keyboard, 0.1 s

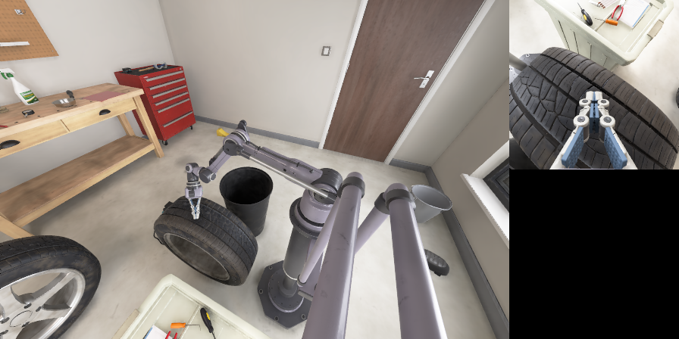R -292 721 502, 5 82 -57, -98 -8 -20, 0. Camera 1396, 0 64 76, 100 0 0

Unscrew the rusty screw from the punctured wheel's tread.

> f1
